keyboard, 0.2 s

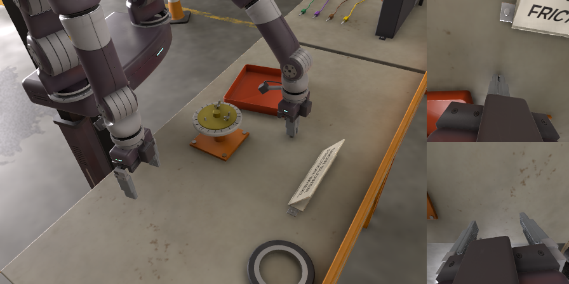R -226 634 558, 0 100 0, -40 0 -91, 94. L 165 725 783, 1 100 0, -61 0 -79, 3. Base. Camera 750, -6 69 72, 100 9 0

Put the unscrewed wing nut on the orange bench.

L> r1 z15
